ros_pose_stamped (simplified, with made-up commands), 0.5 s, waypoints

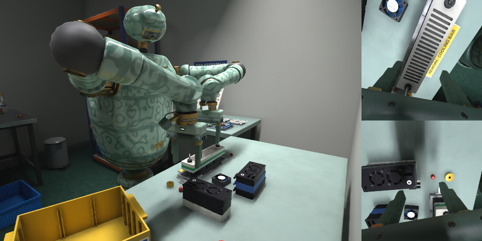R 386 -174 921, 0 0 -100, -100 -3 0, 64. L 355 56 921, 0 0 -100, -100 -5 0, 72. Base. Camera 671 -682 1179, -50 84 -22, 86 51 -1
right_pose: {position: {x: 0.3860, y: -0.1743, z: 0.9206}, orientation: {x: -0.716, y: 0.698, z: 0.000, w: 0.001}}
right_gripper: {position: 0.0642}
left_pose: {position: {x: 0.3554, y: 0.0558, z: 0.9206}, orientation: {x: 0.724, y: -0.689, z: 0.000, w: 0.002}}
left_gripper: {position: 0.0721}
base: {forward: 0.0000, left: 0.0000, turn_left: 0.000}

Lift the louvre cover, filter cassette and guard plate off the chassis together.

right_pose: {position: {x: 0.3948, y: -0.1771, z: 0.9222}, orientation: {x: -0.651, y: 0.759, z: 0.001, w: 0.000}}
left_pose: {position: {x: 0.3547, y: 0.0349, z: 0.8994}, orientation: {x: 0.666, y: -0.746, z: 0.004, w: 0.002}}
base: {forward: 0.0002, left: -0.0002, turn_left: 0.000}
